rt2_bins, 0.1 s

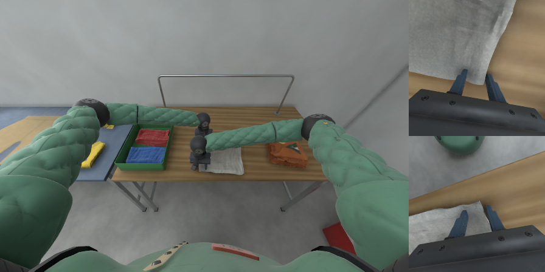R 566 17 17, 0 -5 -100, 9 99 -5, 42. L 752 -1 17, 0 -5 -100, 9 99 -5, 42. Base. Head 0 46. Camera 145 0 731, 69 0 -73, 0 -100 0

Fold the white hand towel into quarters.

0 128 128 128 128 128 128 163 128 127 128 128 128 128 164 128 128 128 128 128
